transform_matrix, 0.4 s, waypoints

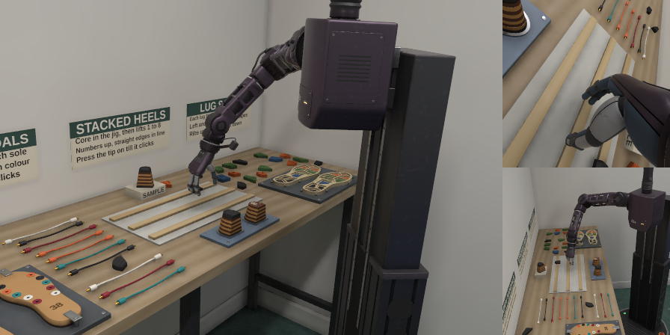R 314 -416 77, -22 -25 -94, 78 53 -32, 57, tips 13 5 105, 20 74 106, 5 74 105, -8 34 56, -18 33 49. Base. Camera 363 1028 601, -12 -95 -30, -99 11 5
matrix: -0.581 0.785 -0.217 0.314 0.810 0.530 -0.251 -0.416 -0.082 -0.321 -0.943 0.077; gripper: 0.057; thumb: 0.013 0.005 0.105; index: 0.020 0.074 0.106; middle: 0.005 0.074 0.105; ring: -0.008 0.034 0.056; little: -0.018 0.033 0.049
base: 0.000 0.000 0.000

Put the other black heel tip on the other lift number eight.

matrix: 0.058 0.973 -0.222 0.332 0.996 -0.071 -0.049 -0.484 -0.063 -0.218 -0.974 0.060; index: 0.019 0.075 0.106; ring: -0.008 0.034 0.055; little: -0.018 0.034 0.049
